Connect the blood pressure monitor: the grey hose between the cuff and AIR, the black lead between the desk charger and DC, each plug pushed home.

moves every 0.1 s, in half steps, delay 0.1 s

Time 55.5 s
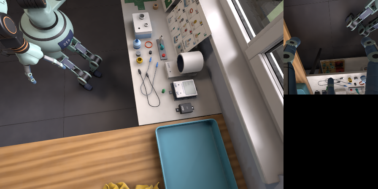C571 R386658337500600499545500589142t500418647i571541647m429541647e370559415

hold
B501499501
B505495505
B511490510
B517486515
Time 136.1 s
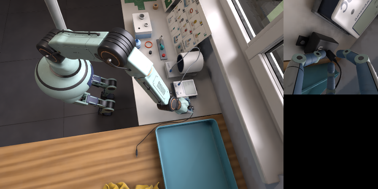C571 R572715306566575512573433513029t500478646i519512646m480512646e478606327

R472470495500498500500
R462460492501498502500m501500500
R447456483499492507500
R430454473495484513500
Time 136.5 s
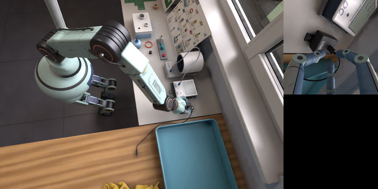C571 R564708304565575513574434515029t500478647i519512646m481511646e474599327

R416458461493482520500
R410466451492480527500
R412480446489480531500
R418488445487482531500
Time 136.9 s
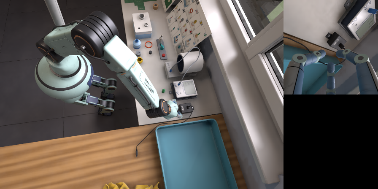C571 R546700295551585516580447529028t500478647i519512646m481511646e465589325

R425494445486482534500
R429500445486484534500
R434504445484488535500
R440506449482490534500
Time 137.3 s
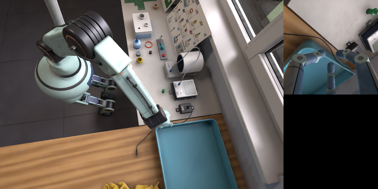C571 R529699283528595511585470544028t500478647i519511646m481511646e461587322

R443508452482490534500
R446512453482490534500
R450514454480490535500
R453514455480490535500
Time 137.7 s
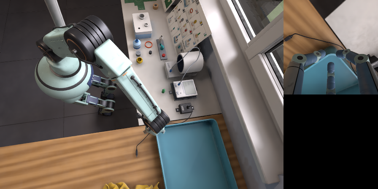C571 R517701272504600499585497552028t500478647i519511646m481511646e461588320

R455518456480492535500
R456520458479492533500
R459522459477492533500
R461522460477492533500
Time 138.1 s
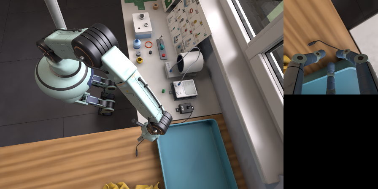C571 R506705262481597484579525556028t500478647i519511646m481511646e464593319

R463526459477492533500
R463528459476490532500
R467530462476490530500
R469532463476490530500
